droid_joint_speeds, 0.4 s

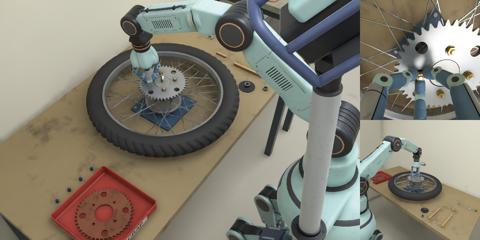R joints -10 39 63 -6 71 169, 581 89 144, -6 -8 -100, -91 -40 8, 8, tips 0 -11 146, 12 7 146, -10 6 146. Torso joints 194. Base. Camera -168 777 1083, 44 -49 -75, -76 -66 -1

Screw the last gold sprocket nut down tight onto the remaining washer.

[0.00, -0.04, -0.01, 0.00, 0.04, -0.09, 0.90, 0.000, -0.027, 0.009, 0.031, 0.018, 0.013, -0.030, 0.022, 0.014, 0.000, 0.000, 0.000, 0.000]
